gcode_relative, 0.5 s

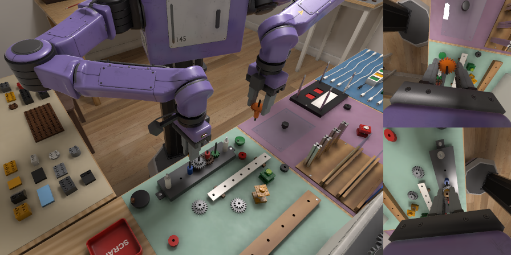R 451 -132 913, 0 0 -100, -94 -33 0, 15. L 386 97 964, 0 0 -100, 95 33 0, 42. Base. Camera 829 -254 1404, -67 22 -71, 31 95 0

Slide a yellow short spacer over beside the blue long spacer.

T1 G91 G1 X0.2 Y-1.5 Z-8.0 A0.0 B0.0 C0.0 S0.1
T2 G91 G1 X0.0 Y0.0 Z0.0 A0.0 B0.0 C0.0 S32.4
